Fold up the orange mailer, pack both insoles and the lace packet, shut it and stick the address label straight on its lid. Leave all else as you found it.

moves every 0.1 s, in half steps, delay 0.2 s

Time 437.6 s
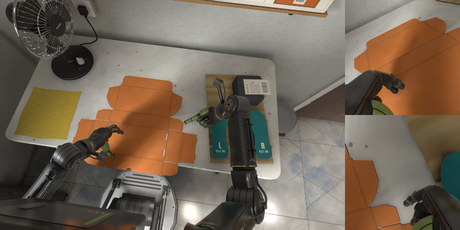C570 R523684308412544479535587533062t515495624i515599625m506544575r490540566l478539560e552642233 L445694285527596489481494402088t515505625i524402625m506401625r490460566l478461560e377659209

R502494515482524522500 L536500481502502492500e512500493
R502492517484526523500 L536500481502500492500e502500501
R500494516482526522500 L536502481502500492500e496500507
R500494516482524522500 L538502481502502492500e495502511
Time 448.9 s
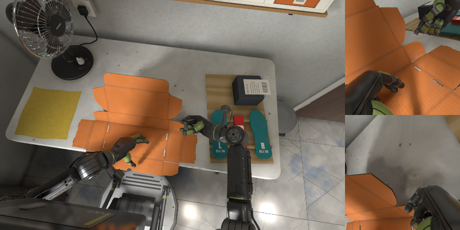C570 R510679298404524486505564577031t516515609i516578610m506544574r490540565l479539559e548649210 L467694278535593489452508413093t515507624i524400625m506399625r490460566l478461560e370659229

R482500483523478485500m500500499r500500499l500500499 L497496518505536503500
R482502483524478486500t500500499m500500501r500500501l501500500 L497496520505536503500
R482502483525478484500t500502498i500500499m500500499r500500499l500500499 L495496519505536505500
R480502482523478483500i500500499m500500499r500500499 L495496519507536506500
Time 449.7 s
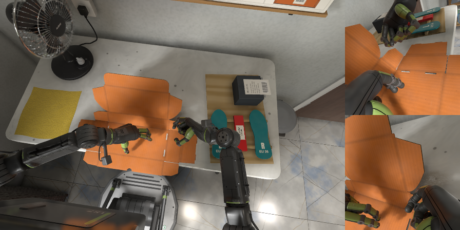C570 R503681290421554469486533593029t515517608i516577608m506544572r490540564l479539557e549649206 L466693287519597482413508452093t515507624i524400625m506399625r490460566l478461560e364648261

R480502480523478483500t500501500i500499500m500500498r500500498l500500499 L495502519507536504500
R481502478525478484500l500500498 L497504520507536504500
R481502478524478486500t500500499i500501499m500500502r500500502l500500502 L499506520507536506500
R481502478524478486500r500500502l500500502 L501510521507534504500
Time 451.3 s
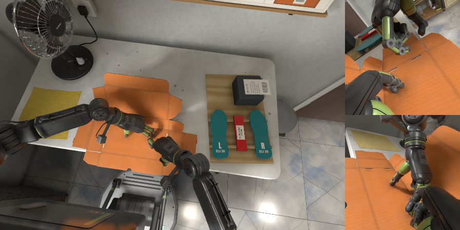C570 R483689272469595499442482580029t516516607i516578607m506543574r490540566l478539559e540648182 L466698297504599486400504503094t516509624i524400625m507401625r490460566l478461560e372641277

R438526467529522493500 L493528496t499495501
R438528467529522493500 Lm499496501
R442530468528520495500 Lt499494501
R456532478522516495500 Lt499493501m499495501
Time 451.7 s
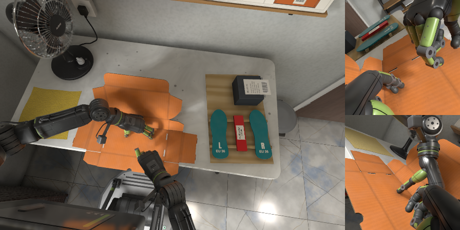C570 R469695265475593525455465582029t516516607i516578607m506543574r490540566l478539559e517645163 L466698297504599487400504503094t516510624i524400625m507401625r490460566l478461560e373641277

R473536491513510497500 L494530498
R489538503506504500500 Lt499493501m498495501
R498536514502502501500 L495530497t498492502
R504520524 Lt498491502
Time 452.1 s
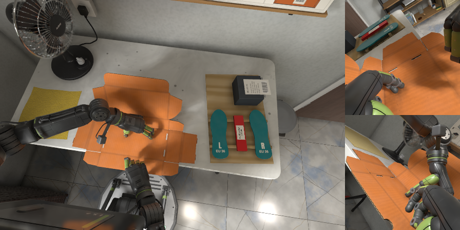C570 R461702260481589541461455580029t516516607i516578607m506543574r490540566l478539559e509643159 L466698297503599487400504503094t516509623i524400625m507401625r490460566l478461560e373640278

R507504529 Lm498494501
R508496533 Lt498490502
R506494531 Lm497494501
R505496522 Lm497493501
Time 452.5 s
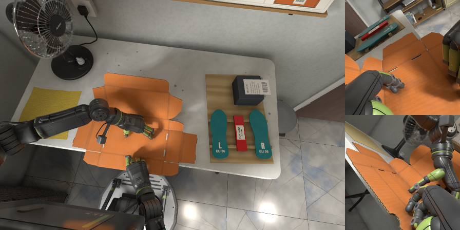C570 R461706265481589542462454580029t516516607i516578607m506543574r490540566l478539559e509647164 L466698297503599487400504503094t516509624i524400625m507401625r490460566l478461560e373641277

Lt497489502
hold
Lm498493501
R502494507i501494500 Lt498489502
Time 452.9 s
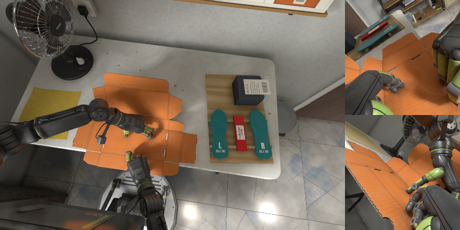C570 R461705268481589541462455581030t517515607i516578607m506544574r490540566l478539559e508647165 L466698296503599487400504503094t515509624i524400625m506400625r490460566l478461560e373641277

R504476501t499504499i500497499 Lt498488502
R503458497t500514497i502487496m500500498r500500498l501500498 Lt498488503m498493501
R506450502505502503500t502526492i504480490m500500497r500500497
R510448511511504507500t503533487i505474486m500500497l501501497 Lt498488503
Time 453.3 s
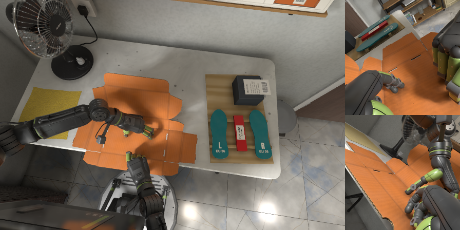C570 R462702267481589542462454581027t517517607i516574607m506543574r490540566l478539559e507646162 L466697296504599487400504503094t515508624i524400625m506400625r490460566l478461560e373641277

R512450524518506509500i503483491m500500497r500500497 Lt498488502m498492501
R511456538523508508500t504526487i502488498m500500497r500500497l501500498 Lt498487502
R510462548525508509500t500491502i496517512m500500503r500500502l500500502 Lt500494502i500501500m500499500r500500499l501500499
R510470556525508509500t498491502i494520511r500500502l500500502 Lt502497502m501501500r500500498l501500498
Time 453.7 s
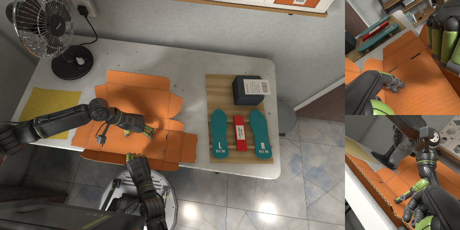C570 R463693269478584550467445577000t519533604i522553597m506544571r490540562l479540556e510645162 L466697297504599487400504503093t514508624i524400625m505399626r490460566l478461560e373640278

R511484559525510509500t496490501i494522509m500499504l500500502 Lt504499502r500500497l500500497
R514494557525510509500t494499499i498506501m500500502r500500502l500500502
R513508553521506508500t494502498i501497499r500500502
R512522549517504505500t494503498i501495498
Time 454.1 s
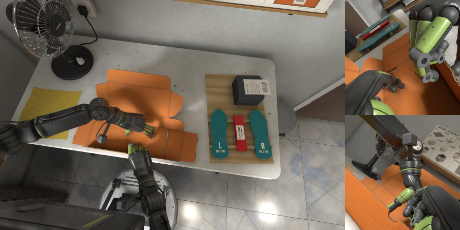C570 R465689280477572565476431568022t521521608i516573610m506543574r490540564l479540558e513650169 L466698298504599487400504503094t512509624i524401625m505398625r490460564l479461558e373641278

R508518531510502503500t495504499l500499501
R506508516504500501500t496504499
Rt496504499i500499500
Rt495505499
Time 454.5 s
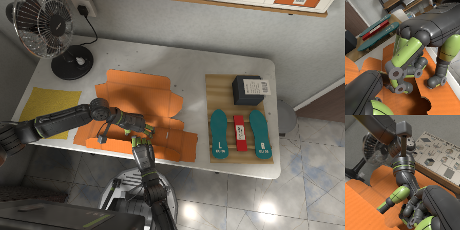C570 R466691286476565572480424562018t518523605i517568608m506543575r490540566l479539560e515653175 L466698298504599488400504503095t511509624i524401625m504398625r490460563l478461557e373641278

hold
R501498502499498498500
R497484481489496495500t496503500
R493480457481494493500
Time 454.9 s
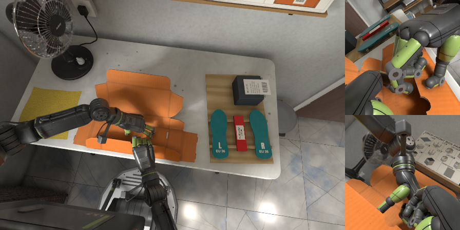C570 R466691286476566571480425563014t516527604i517568608m506543575r490540566l478539560e515653174 L466698297504599488400504503095t511509624i524401625m505398625r490460563l478461557e373641278

R490492444476492489500t499500502
R488498437474490489500
R488490435476490489500t501499502
R491484448481492493500t502498501
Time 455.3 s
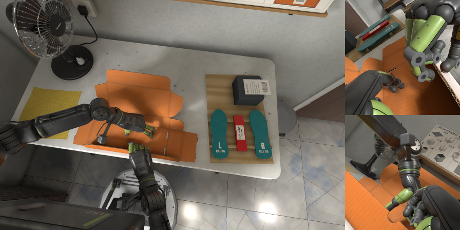C570 R464689274478579558471438573012t514528606i517568608m506543575r490540566l478539560e510646163 L466698297504599488400504503095t511509624i524401625m505398625r490460563l478461557e373641278

R496490476t503498501
Rt502499500
hold
Rt501500500
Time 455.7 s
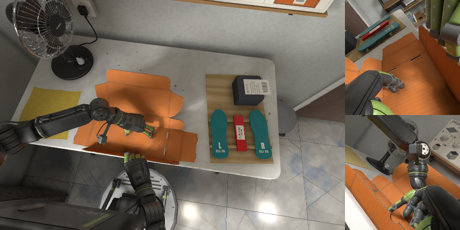C570 R463687266479584550467445577014t517527607i517568608m506543575r490540566l478539560e509641157 L466698297504599488400504503095t511509624i524401625m505398625r490460563l478461557e373641278

hold
hold
R500500500
hold
R500500500
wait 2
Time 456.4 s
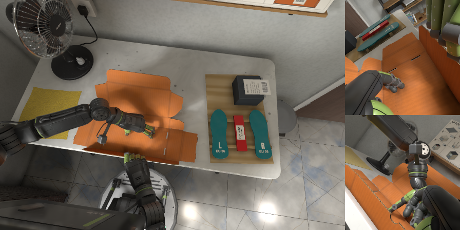C570 R463687266479584550467445577014t517526607i517568608m506543575r490540566l478539560e509641157 L466698297504599488400504503095t511509624i524401625m505398625r490460563l478461557e373641278

hold
Rt500498503i499503505
Rt501489512i498514514
Rt502474517i498528516
Rt501466513i499532510
Rt499472505i500520503
Rt496485500i500511499
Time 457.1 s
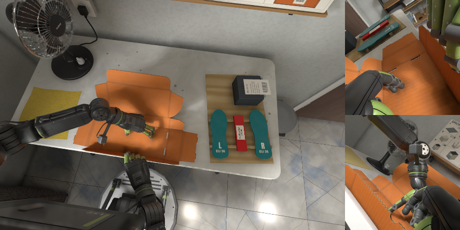C570 R463687266479584550467445577041t519510622i515589624m506543575r490540566l478539560e509641157 L466698297504599488400504503095t511509624i524401625m505398625r490460563l478461557e373641278

Rt497494499
hold
hold
R540496482489488493500
R579494461480476489500e613472495
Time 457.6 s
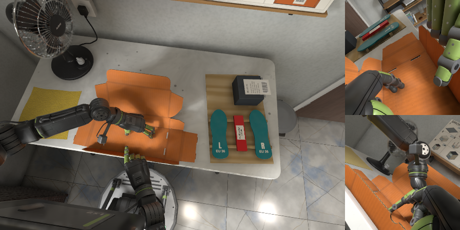C570 R463687266479584550467445577072t515488623i515606624m506543575r490540566l478539560e509641157 L466698297504599488400504503095t511509624i524401625m505398625r490460563l478461557e373641278

R589494453477472486500e636460503
R586496459477474484500
R582500464477474484500
R579504467476476481500
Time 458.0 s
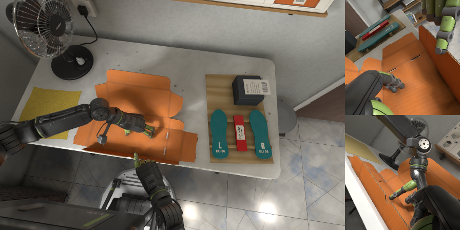C570 R479686257480592535450460576072t515488623i515606624m506543575r490540566l478539560e536632158 L466698297504599488400504503095t511510623i524401625m505398625r490460563l478461557e373641278

R581508476477476479500 Lt504495502m501502501r500499499
R581514484477476479500
R582520495477476479500
R579524507477478479500e574450586
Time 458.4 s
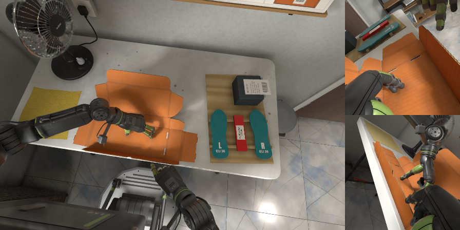C570 R498688250489598515432481571072t515488623i515606624m506543575r490540566l478539560e562618170 L467698297504599488400504503095t511509624i524401625m505398624r490459563l478461557e373641277

R566522526480482482500e548476577
R549514542487488486500e525500562
R529502555494494492500e507522545
R507492560e493540533
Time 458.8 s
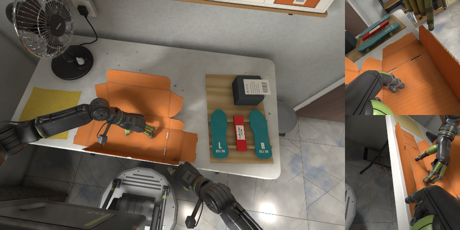C570 R515693252502600499421502561072t515488623i515606624m506543575r490540566l478539560e574612187 L467698297504599488400504503095t512510623i524401625m505399624r490459563l478461557e373641277

R486488560
R471486556500500500500i500501500
R454486541
R442488524i500502499
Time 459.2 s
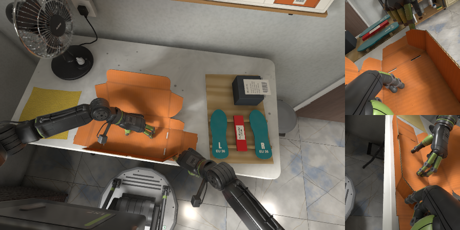C570 R515692265504600497420505559071t515488623i515604624m506543575r490540566l478539560e571623194 L467698297504599488400504503095t512510623i524401625m505399624r490459563l478461557e373641278

R434494505i500503499
R439500488
R452506479i500506498
R465508476
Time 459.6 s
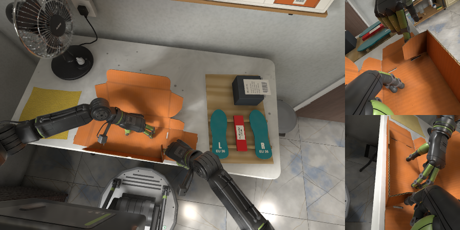C570 R503690269504600497420505559071t515487623i515603625m506543575r490540566l478539560e564634197 L467698298504599487400504503095t512510623i524401625m506399624r490459563l478461557e373641278

R477508479
R483506485
R497500497
R514494510i501500500
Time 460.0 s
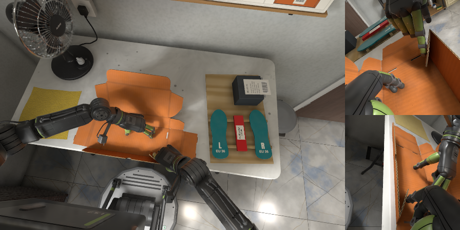C570 R496692264504600497420505560073t515487623i515607623m506543575r490540566l478539560e560636194 L467698298504599488400504503095t512510623i524401625m506399624r490459563l478461557e373641278

R541488523
R563484527i501499501e536460512
R576490510i500498501
R573500489
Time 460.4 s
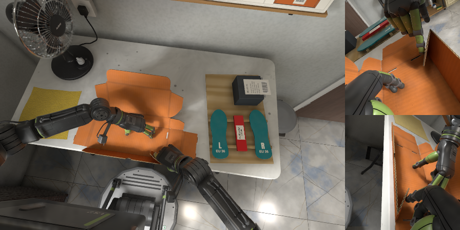C570 R502690267504600497420505559073t515487623i515608623m506543575r490540566l478539560e565631196 L467698298504599488400504503095t512510624i524401625m506399624r490459563l478461557e373641278

R545502487
R514500495
hold
hold
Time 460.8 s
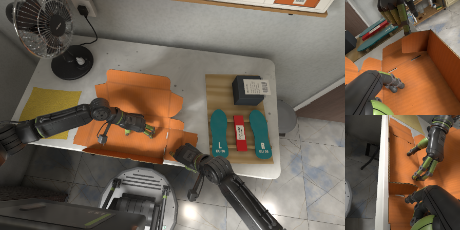C570 R514690266504600497420505559072t515487623i515606624m506543575r490540566l478539560e572621194 L467698298504599488400504503095t512510623i524401625m505399624r490459563l478461557e373641278

hold
hold
hold
R496500499
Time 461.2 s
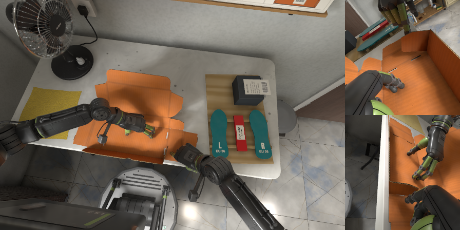C570 R514690266504600497420505559072t515487623i515606624m506543575r490540566l478539560e572621194 L467698298504599488400504503095t512510623i524401625m505399624r490459563l478461557e373641278

hold
hold
hold
R523482537496510507500
R546468574492522514500
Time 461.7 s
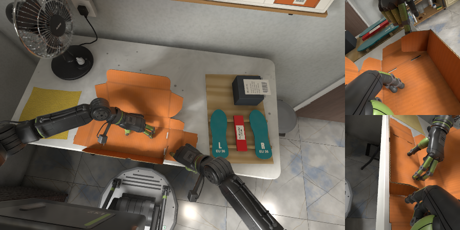C570 R514690265504600497420505559072t515487623i515606624m506543575r490540566l478539560e572621194 L467698298504599488400504503095t512510623i524401625m506399624r490459563l478461557e373641278

R548472593488528515500
R535486600486526513500
R526496596485524510500
R522504589484520506500
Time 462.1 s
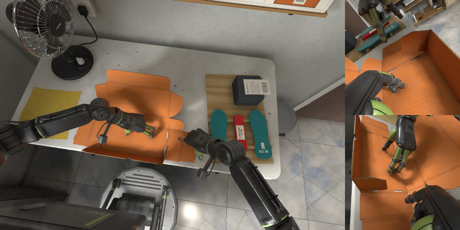C570 R523685284492599489432503573072t515487623i515606624m506543575r490540566l478539560e571625204 L467698298504599488400504503095t512510623i524401625m506399624r490459563l478461557e373641278

R511514582483516502500
R497524572484514500500
R481530555484512498500
R470530534486508496500
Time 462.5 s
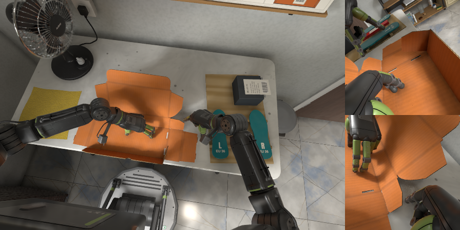C570 R526688301487597478442511581072t515487623i515606624m506543575r490540566l478539560e564634222 L467698298504599487400504503095t512510623i524401625m506399624r490459563l478461557e373641278

R474516495493504496500
R483500462
R489492447
R490492444
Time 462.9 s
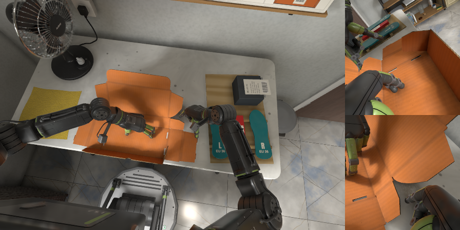C570 R521692302488595471446518582072t515488623i515606624m506543575r490540566l478539560e561637225 L467698298504599487400504503095t512510623i524401625m506399624r490459563l478461557e373641278

R483490446
R474484450
R461480459
R450480470
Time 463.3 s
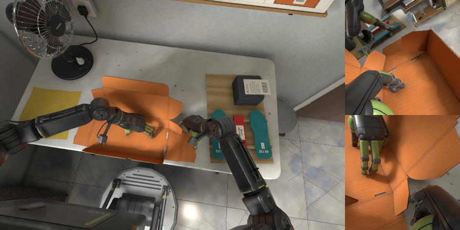C570 R517690290488595472446517582072t515488623i515606623m506543575r490540566l478539560e565634215 L467698298504599487400504503095t512510623i524401625m506399624r490459563l478461557e373641278

R442484486e482520504
R439490504e470530519
R440500523i502500500
R448508534
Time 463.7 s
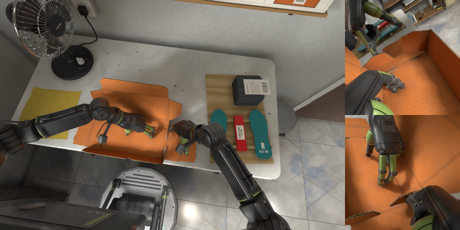C570 R506687287488595472446517582072t515488623i514605624m506543575r490540566l478539560e562638215 L467698298504599487400504503095t512510623i524401625m506399624r490459563l478461557e373641278

R467512532
R480512528
R489512520i500502499
R494508513
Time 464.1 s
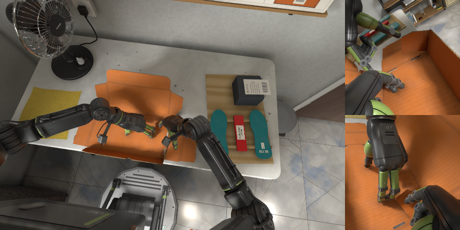C570 R498689293488595472446517582071t515488623i516604624m506543575r490540566l478539560e555643223 L467698298504599487400504503095t512510623i524401625m506399624r490459563l478461557e373640278

R502498501i500503499
R512488485
R533480468
R554476461i499500499
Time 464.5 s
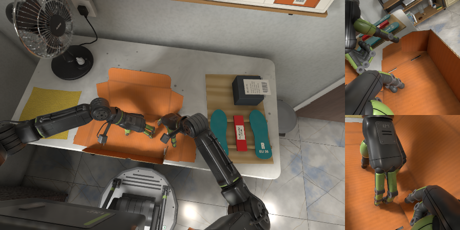C570 R499689294488595472445517582073t515488623i516607623m506543575r490540566l478539560e555643223 L467698298504599487400504503095t512510623i524401625m506399624r490459563l478461557e373640278

R569488473i499499500
R573502490
R546506500
R514502502i500499501
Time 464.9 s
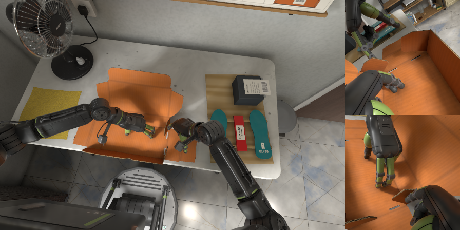C570 R513687288488595472445517582072t515488623i515606623m506543575r490540566l478539560e564635215 L467698298504599487400504503095t512510623i524401625m506399624r490459563l478461557e373640278

hold
hold
hold
hold
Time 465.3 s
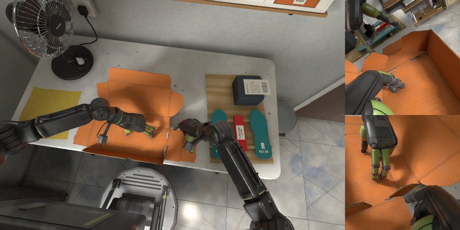C570 R515687288488595472446517582072t515488623i515606624m506543575r490540566l478539560e565634214 L467698298504599487400504503095t512510623i524401625m506399624r490459563l478461557e373640278

R498490483506486500500t500505501i500496501 L493512494498500501500
R498480468510472501500 L494500490501500502500t503496501i500499500m501501501r500501501l501500501
R487476463512466501500t500505501i500496501 L487498457512504503500t503499501i500497500m501500501r500500502l501500502
R474476466512466501500t500506501i500494501m500500499 L474500421519506505500t502501500m500499500
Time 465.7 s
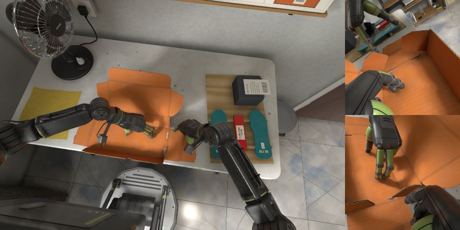C570 R515685285490596474437514576066t516491624i515602625m506543575r490540566l478539560e567631212 L466697297503599488400503503093t513508624i524400625m506398625r490459563l478461557e373640278

R464476465513466499500t500512502i500487502m500500497r500500498l501501498 L470502411517504505500t501503499r500500502l500500502
R460478471513466499500t500502500i500498500m500500499r499500500l501500500 L477502422509502505500
R457482476515466500500m500500501r500500501 L484502436503502503500
R458484478515466500500i500506499r500500501l500500501 L489502447m501501501
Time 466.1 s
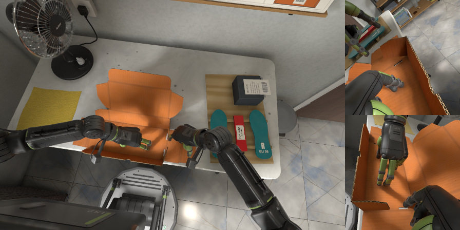C570 R508681278496598482419507558053t516500625i515592626m506543573r490540565l479539559e569629211 L462697281499600500400499507096t515509624i524398625m506396625r490459565l479461559e365643270

R458486478513466499500 L491502454
R460488479513466499500 L490502458
R462490480515466500500 L490502458m501502501
R465492482515470500500 L492502459m501502501
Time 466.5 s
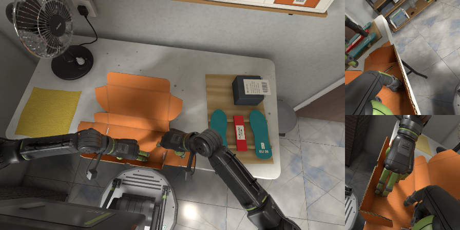C570 R500678274500600492407503535060t515496624i515598625m506543575r490540566l479539560e568630213 L460697272499600500400499507096t515509623i524397625m506396625r490459565l479461560e362645265

R474494487510478501500 L493502457
R485496494504486499500 L492502461499498502500
L494502476
Lm501502501
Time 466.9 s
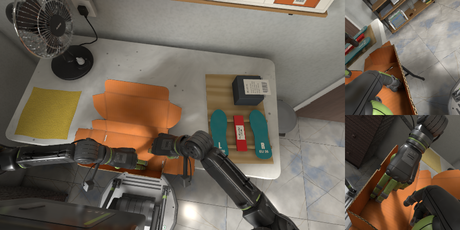C570 R494677272501600500402501518060t515496624i515598625m506543575r490540566l479539560e567632214 L459697263499600501400499506096t515510623i524398625m506397626r490459566l479461560e361646261

R501500498500500500500 Lm501502500
hold
hold
R498498499 L497496505t500503500i500497499m501498500
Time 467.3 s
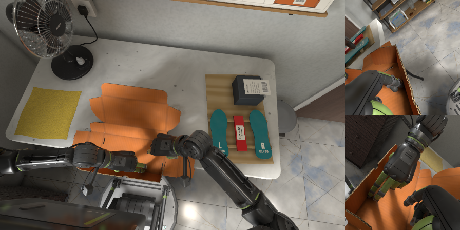C570 R494677272501600500402501518060t515496624i515598625m506543575r490540566l479539560e566632215 L459698262499600500400499506096t515510623i524398625m507397626r490459566l479461560e360647260

R496500499 L494488513498498501500m501497500
R489506501 L475480531496490501500i500497499m500497500
R481516503 L448476548491478502500m499498500
R472520503 L426474553487470501500
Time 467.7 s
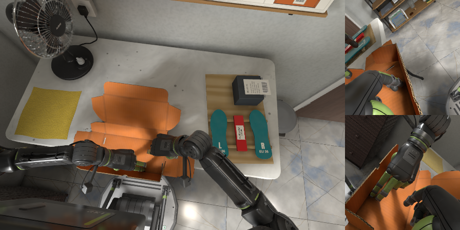C570 R493678272501600500402501518060t515496624i515598625m506543575r490540566l479539560e566633215 L457695266498600499400498503096t515512623i524395624m508395625r490459566l479461560e358645261

R470522502 L412470549487468501500
R472522503 L405470547487468503500
R474520503 L407472548489470503500
R477520502 L410474551489474503500
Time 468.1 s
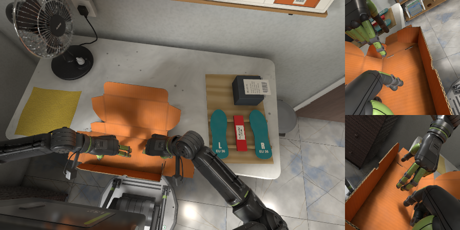C570 R487683273501600499402501518060t515496624i515598625m506543575r490540566l479539560e561638217 L438689277499599489402497479096t515512623i524394624m507394626r490459566l479461560e342633259

R477520502 L411476555489474503500
R477520502 L413480562491474504500
R477518502 L418484565491476504500
R479518503e477520500 L425492563491478504500
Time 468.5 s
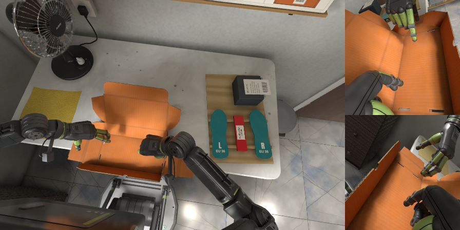C570 R482688274501600499402501518060t515496624i515598625m506543575r490540566l479539560e557642218 L418684289500598481408492460096t515512623i524394624m507394626r490459566l479461560e330618256

R481518501 L439500556491478504500
R481516501 L455510546493480504500
R484514500 L471522532493482502500
R487512501 L484530521493484502500
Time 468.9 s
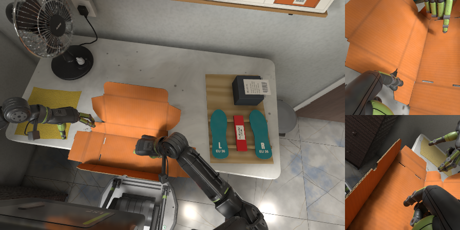C570 R477692274501600499402501517060t515496624i515598625m506543575r490540566l479539560e552646219 L404684301502596474416487447096t515512623i524394624m507394626r490459566l479461560e327613256

R485510500 L496536507495486503500
R489510501 L505534497495488503500
R494510500 L506528493497492503500
R496510499 L505516495499496502500
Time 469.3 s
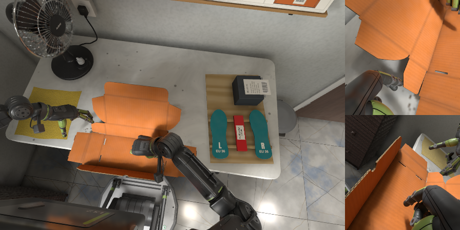C570 R474695275501600499402501518060t515496624i515598625m506543575r490540566l479539560e549648220 L402692303504595469423483438096t515512623i524394624m507394626r490459566l479461560e329616256

R499510498
R501510498
R501510498
R501510498
